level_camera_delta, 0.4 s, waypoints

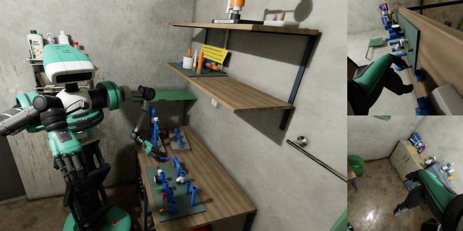R -286 437 497, 0 100 0, 72 0 -69, 96, tips 15 -12 123, 21 106 124, 4 106 125, -13 107 122, -28 104 102. L -60 875 1188, 82 53 21, -27 3 96, 56, tips 15 -11 124, 24 -82 126, 6 -82 126, -10 -40 66, -21 -39 59. Base. Camera 939, 3 42 91, 100 -7 0

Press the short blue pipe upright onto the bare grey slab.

R500500500 L507507501500500500492t500495501i500504500m500504500r500500500l500500500 B500500500
